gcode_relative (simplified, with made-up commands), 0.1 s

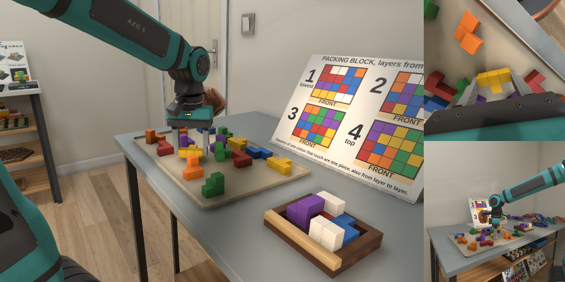R 451 53 32, 0 0 -100, -58 81 0, 64. Camera -19 -463 321, 68 64 -35, 68 -73 0

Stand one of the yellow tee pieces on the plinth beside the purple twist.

G91 G1 X-2.8 Y-0.3 Z0.1 A0.0 B0.0 C6.3 S54.7
